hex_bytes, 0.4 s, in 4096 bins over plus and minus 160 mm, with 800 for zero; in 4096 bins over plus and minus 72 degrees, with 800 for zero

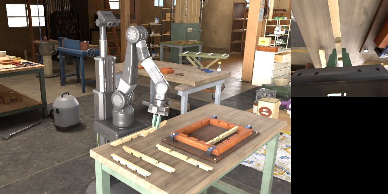R 62 615 1507, -17 96 -24, 82 0 -58, 13. Base. Camera 670, 0 28 96, 100 -1 0

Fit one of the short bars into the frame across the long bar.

7EE9FC6297927FC6A3FFF800800800
